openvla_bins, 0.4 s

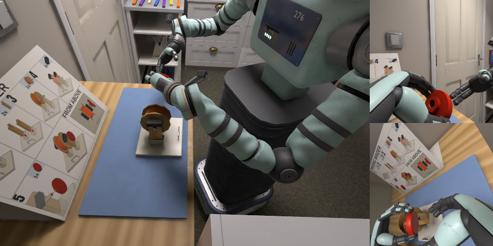R -58 -195 675, 18 72 -68, -71 57 41, 66, tips 13 0 105, 20 79 106, 5 80 105. L -73 -134 631, -4 -18 98, 90 41 11, 44, tips 13 -10 105, 20 -67 105, 5 -67 105. Base. Camera 548, 4 -66 -75

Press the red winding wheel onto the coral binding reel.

121 149 141 57 162 97 210 128 128 128 128 128 128 128 128 128 128 128 128 128 128 128 93 128 128 128 128 128 128 128 128 128 128 128 128
